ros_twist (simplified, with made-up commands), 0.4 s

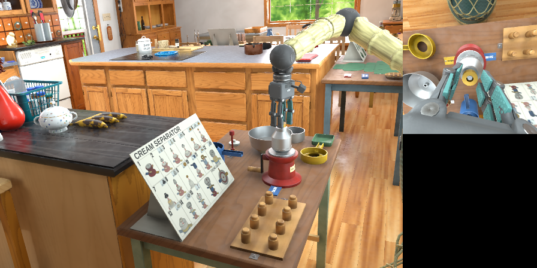R 589 -52 238, 1 0 -100, 34 94 0, 42. Base. Camera 206 1205 668, 47 -82 -34, -88 -48 -7

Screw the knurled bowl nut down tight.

twist: {linear: {x: -0.001, y: 0.001, z: -0.001}, angular: {x: 0.00, y: 0.00, z: -1.22}}
gripper: {position: 0.004}
cmd_vel: {linear: {x: 0.000, y: 0.000}, angular: {z: 0.000}}
